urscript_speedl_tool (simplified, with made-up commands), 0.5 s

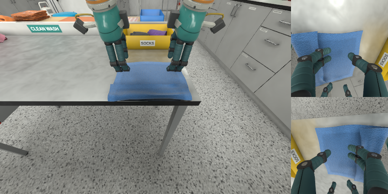R 87 168 314, -10 96 26, 0 26 -97, 42, tips 0 -31 146, 12 29 147, -12 29 147. L -69 169 314, 10 96 25, 0 -26 97, 42, tips 0 30 145, 12 -29 146, -12 -29 146. Base. Head 0 48. Camera 1037, 0 74 67, 100 0 0

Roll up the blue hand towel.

right: speedl(in_tool([0.009, -0.022, 0.084, 0.00, 0.00, 0.00]), a=5)
right: rq_move(169)
right: set_thumb([0.000, 0.000, 0.000])
right: set_index([0.000, 0.000, 0.000])
right: set_middle([0.000, 0.000, 0.000])
left: speedl(in_tool([0.008, 0.025, 0.084, 0.01, 0.00, 0.00]), a=5)
left: rq_move(170)
left: set_thumb([0.000, 0.000, 0.000])
left: set_index([0.000, 0.000, 0.000])
left: set_middle([0.000, 0.000, 0.000])
set_base([0.000, 0.000, 0.000])
set_head([0.00, 0.00])
